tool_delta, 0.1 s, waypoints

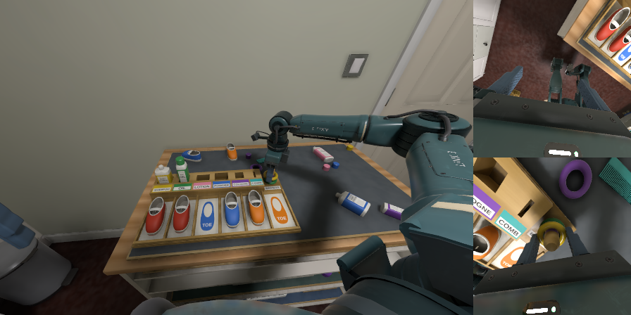R 132 404 452, -2 100 1, 41 0 91, 52. L -342 210 83, 0 100 0, 90 0 43, 110. Base. Camera 462, 0 59 81, 100 0 0

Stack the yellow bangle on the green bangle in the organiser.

R500500508500500500493 L501500500 B501500500
